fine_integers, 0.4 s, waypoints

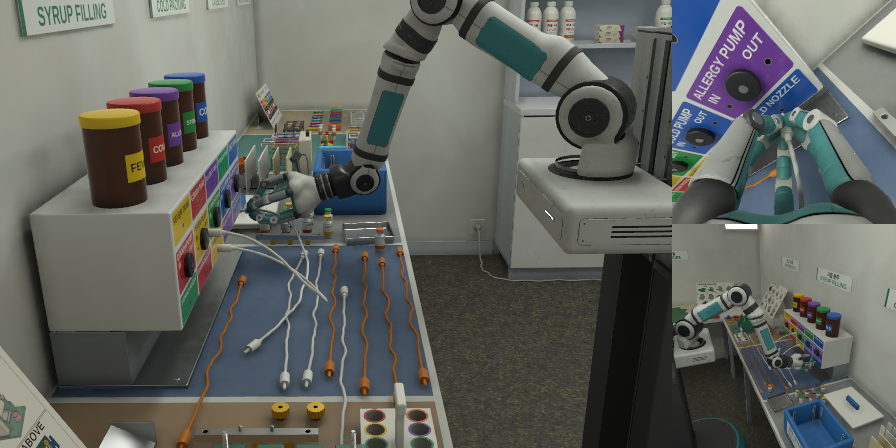R 708 -226 922, 96 5 -28, -28 15 -95, 9, tips 0 -9 145, 11 -4 146, 9 12 145, -8 11 146, -10 -3 146. Base. Camera 496 1192 1375, 2 -94 -33, -100 -2 -2
70806,-22618,92195,-13026,14628,-9234,879,0,-903,14484,1092,-368,14606,888,1170,14532,-806,1079,14570,-1012,-269,14567,0,0,0

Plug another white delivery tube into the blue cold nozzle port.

71769,-22657,92171,-13035,14700,-9189,1842,0,1338,12793,-2208,803,11707,-1187,-1358,12030,1375,-1541,11869,2092,665,11914,0,-15,-2
